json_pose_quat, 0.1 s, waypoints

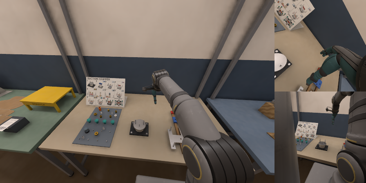R 514 104 299, -7 -10 -99, 100 6 -8, 81, tips 13 -10 103, 18 89 104, 3 90 105. Base. Camera 27 169 681, 82 9 -57, 11 -99 0
{"arm": {"position": [0.514, 0.104, 0.299], "rotation": [0.008, 0.684, 0.727, -0.060], "gripper": 0.081, "thumb": [0.013, -0.010, 0.103], "index": [0.018, 0.089, 0.104], "middle": [0.003, 0.090, 0.105]}, "base": [0.000, 0.000, 0.000]}

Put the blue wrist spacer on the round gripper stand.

{"arm": {"position": [0.561, 0.007, 0.264], "rotation": [0.014, 0.695, 0.718, -0.038]}, "base": [0.000, -0.001, 0.000]}
